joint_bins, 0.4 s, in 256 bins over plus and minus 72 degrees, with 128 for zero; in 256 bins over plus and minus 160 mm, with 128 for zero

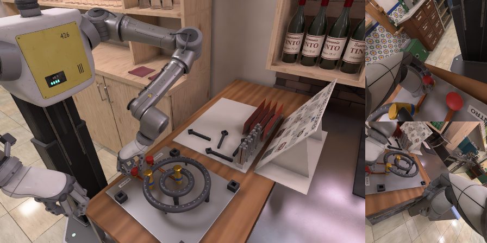R joints 41 97 -62 141 51 -37 43, 487 -322 221, 0 0 -100, 85 53 0, 32, tips 15 27 134, 26 76 135, 7 75 135, -11 43 71. L joints 77 32 -99 113 98 -38 -48, 409 -43 47, 0 1 -100, 65 76 1, 22, tips 15 -30 134, 26 -67 135, 7 -70 135, -11 -47 60. Torso joints 864. Base. Camera 894 -445 676, -43 69 -58, 86 50 -5

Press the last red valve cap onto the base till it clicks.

128 128 128 128 128 128 128 81 128 128 128 128 128 128 128 128 128 128 128 128 126 127 128 126 128 128 127 19 128 128 128 128 128 128 128 128 128 128 128 128 128 128 128 128
